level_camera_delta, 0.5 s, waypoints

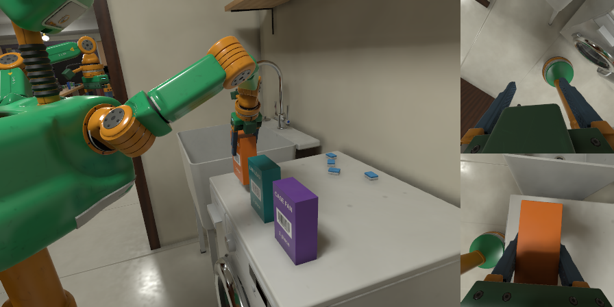R 15 292 808, -12 91 40, 96 0 28, 49. L -443 172 916, 0 100 0, 88 0 -47, 80. Camera 425, -3 35 94, 100 9 0

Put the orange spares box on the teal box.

R509370467500500500494 L500500500500500500500
